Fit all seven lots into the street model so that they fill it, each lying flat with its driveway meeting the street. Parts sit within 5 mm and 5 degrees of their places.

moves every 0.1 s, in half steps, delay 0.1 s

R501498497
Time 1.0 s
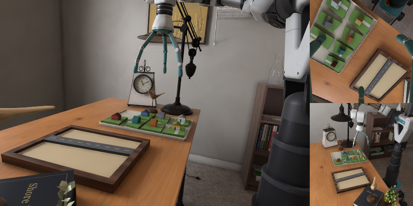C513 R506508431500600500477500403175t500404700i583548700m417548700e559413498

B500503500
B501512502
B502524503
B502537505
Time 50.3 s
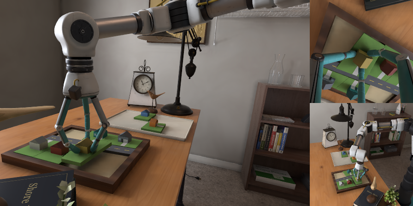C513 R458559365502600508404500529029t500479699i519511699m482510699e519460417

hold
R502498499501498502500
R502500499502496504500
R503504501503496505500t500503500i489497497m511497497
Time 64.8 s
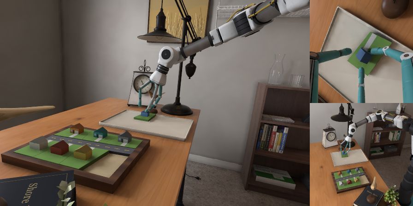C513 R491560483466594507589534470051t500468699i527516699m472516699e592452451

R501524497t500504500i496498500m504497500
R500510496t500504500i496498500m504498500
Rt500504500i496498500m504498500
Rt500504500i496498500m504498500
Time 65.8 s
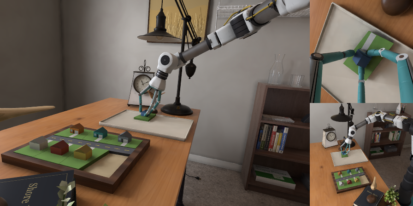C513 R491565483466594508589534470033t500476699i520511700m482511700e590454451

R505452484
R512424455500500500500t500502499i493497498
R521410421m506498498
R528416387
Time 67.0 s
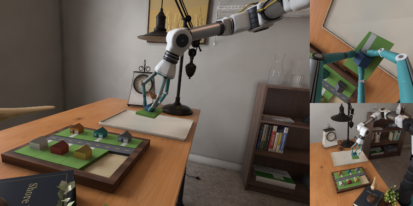C513 R497546435467594509589534471029t500480698i519510699m482510699e602447451

R478498348504498498500e402516503
R468496351e382514495
R463496354
R457496355503500496500
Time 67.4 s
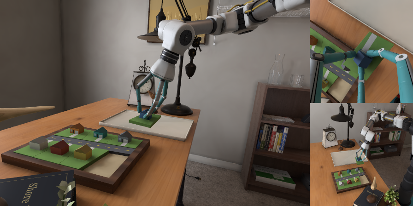C513 R493546409467594511590534473029t500480698i518511699m482510699e585450451

R451498356t500502500
R443498358504498498500
R438502363m510498497e350520435
R435512369
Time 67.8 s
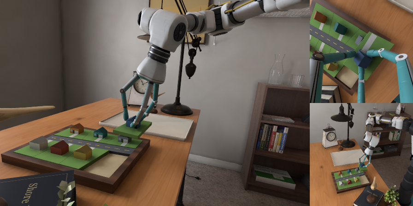C513 R483546382469594512591533474029t500480699i518510699m482510699e551456442

R434528381501500502500i490497497
R450544411
R469548446
R489534479
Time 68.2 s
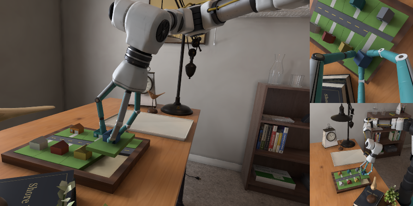C513 R473550364469594513591533475029t500480699i518511699m482511699e534460431

R499516494
hold
hold
hold
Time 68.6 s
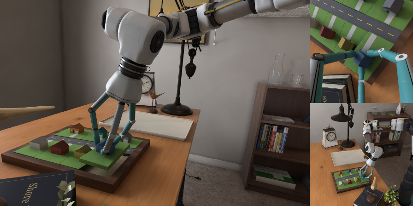C513 R471555361469594513591534475029t500480699i518511699m482511699e532463429

R502504499500498496500i490498497
R500510500500498491500
R500514500502498490500
R500514500
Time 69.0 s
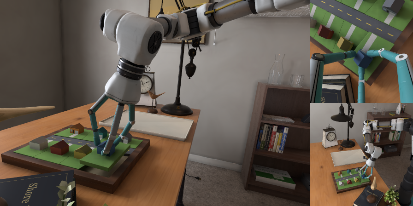C513 R471557362472595512592530475029t500480699i518511699m482511699e531463428

R502514499501500497500t500501500
R503514496m510498497
R502514495
R501510493
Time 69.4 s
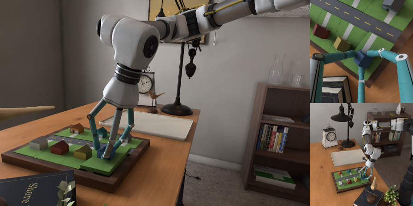C513 R472559362473596513592529475029t500480699i518511699m482511699e531464428

R499506494498500501500
R500504496496500502500
R502504499495500503500
R503504501492500502500
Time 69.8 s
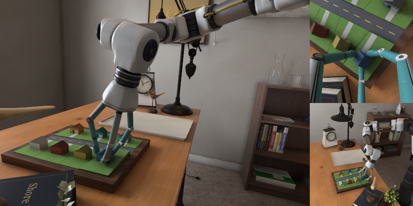C513 R471561361473596511592529475029t500480699i519511699m482511699e531466428

R504504503490500503500
R504506503490500503500
hold
R502502499
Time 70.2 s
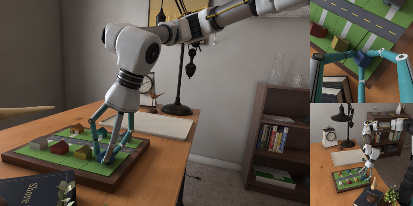C513 R472563361471596506592529473029t500480699i519511699m482511699e535466430

R502500499
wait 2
R502498499t500501500i495499499m505499499
R501494497t500501500i501500500m501500500
R501488497t500499500i501501500m499501500
R501480497t500498500i501501500m499501500
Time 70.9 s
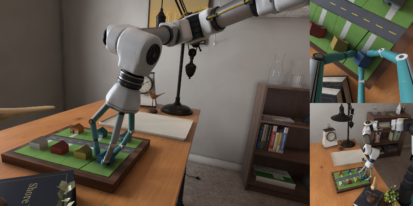C513 R472563362471596506592529473030t500480699i520511699m481511699e535466431

R502462499t500497500i501501500m498501500
R502442499t500497500i502501500m498501500e505472509
R499418498498500492500t500491500i507504500m493504500e499458507
R496402497497500481500t500486500i512507500m488507500e494452506
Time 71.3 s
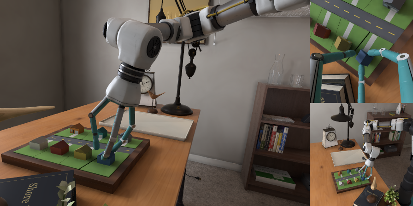C513 R472556362471596506592529473036t500476699i522512699m479513699e535462432

R495390498495500469500t500484500i514508500m486508500e486450499
R493390499493500461500
R492402498493500461500t500495500
R494424497494500467500
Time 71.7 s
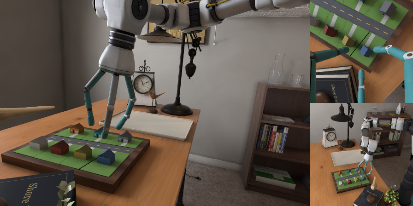C513 R471540362485599503595515473068t500459699i535520699m465520699e533456431

R498454496
hold
hold
R502498499500500500500
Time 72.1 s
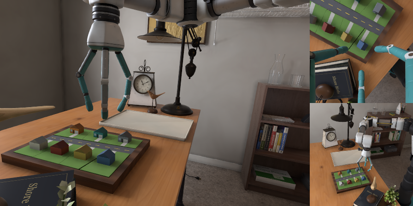C513 R472531361500600500596500473071t500458699i537521699m464521699e529452429

R502498499
hold
hold
hold
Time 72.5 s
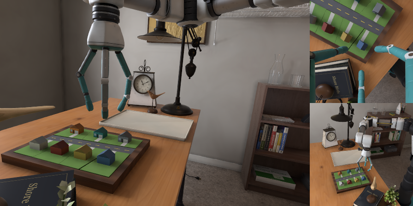C513 R472531362500600500596500473071t500458699i537521699m464521699e529452429

hold
hold
hold
hold
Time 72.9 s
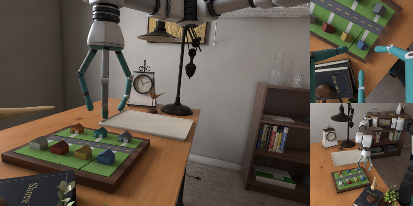C513 R472531362500600500596500473071t500458699i537521699m464521699e529452429

hold
hold
hold
hold
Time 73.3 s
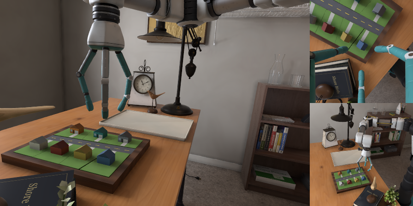C513 R472531362500600500596500473071t500458699i537521699m464521699e529452429

done
